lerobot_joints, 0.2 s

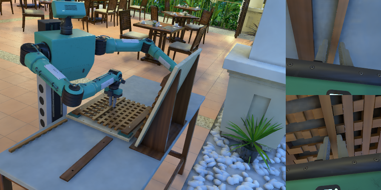R joints 76 1 -92 106 75 -92 -1, 387 128 52, 1 -1 -100, 96 27 0, 17. L joints 89 74 -105 82 -88 74 -66, 559 600 34, 0 0 -100, 96 26 0, 26. Torso joints 612. Base. Camera 1466 -944 863, -56 71 -43, 74 66 13
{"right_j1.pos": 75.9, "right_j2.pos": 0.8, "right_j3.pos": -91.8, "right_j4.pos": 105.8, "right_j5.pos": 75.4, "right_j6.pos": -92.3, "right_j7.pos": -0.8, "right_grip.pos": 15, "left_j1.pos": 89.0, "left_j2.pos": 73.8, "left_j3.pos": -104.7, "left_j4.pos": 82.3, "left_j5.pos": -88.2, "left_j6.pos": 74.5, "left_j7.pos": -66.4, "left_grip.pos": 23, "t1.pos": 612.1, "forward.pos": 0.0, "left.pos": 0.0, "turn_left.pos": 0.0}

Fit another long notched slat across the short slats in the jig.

{"right_j1.pos": 75.6, "right_j2.pos": 0.8, "right_j3.pos": -92.1, "right_j4.pos": 105.6, "right_j5.pos": 75.0, "right_j6.pos": -91.9, "right_j7.pos": -1.0, "right_grip.pos": 8, "left_j1.pos": 87.7, "left_j2.pos": 73.1, "left_j3.pos": -104.9, "left_j4.pos": 81.3, "left_j5.pos": -88.2, "left_j6.pos": 72.8, "left_j7.pos": -66.7, "left_grip.pos": 23, "t1.pos": 612.2, "forward.pos": 0.0, "left.pos": 0.0, "turn_left.pos": 0.0}
